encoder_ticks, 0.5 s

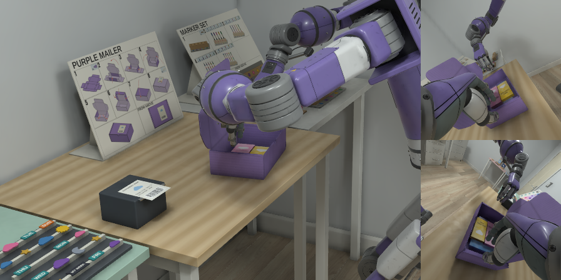R joints 85 65 -75 123 84 -51 -27, 403 -135 902, 7 -2 -100, 21 98 0, 25, tips 15 27 125, 24 67 125, 6 67 125, -10 40 66. L joints 88 62 -79 111 112 -45 -55, 423 114 908, 2 -21 -98, -8 97 -21, 22, tips 15 -28 124, 24 -66 126, 6 -65 125, -10 -40 66. Torso joints 436. Base. Camera -145 1705 1548, 35 -87 -36, -93 -35 -5
3012,2784,1197,3447,3009,1469,1744,25,15,27,125,24,67,125,6,67,125,-10,40,66,3049,2754,1146,3313,3318,1531,1424,22,15,-28,124,24,-66,126,6,-65,125,-10,-40,66,436,0,0,2048

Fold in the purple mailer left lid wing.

3007,2627,1146,3408,2854,1471,1887,25,15,27,125,24,67,125,6,67,125,-10,40,67,3009,2691,1258,2903,3653,1264,1013,22,15,-28,124,24,-66,126,7,-66,125,-9,-40,66,435,0,0,2048
